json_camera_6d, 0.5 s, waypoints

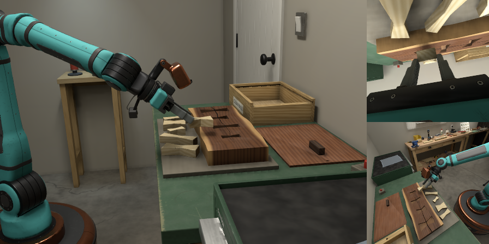R 12 -16 1069, 80 53 29, -16 -28 95, 38. Camera 411, -4 -95 -29
{"arm": {"position": [0.012, -0.016, 1.069], "rotation": [-0.583, 0.800, 0.143, -0.157, -0.284, 0.946], "gripper": 0.038}}

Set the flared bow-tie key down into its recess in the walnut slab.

{"arm": {"position": [0.060, -0.052, 1.184], "rotation": [-0.606, 0.781, 0.151, -0.130, -0.285, 0.950], "gripper": 0.028}}
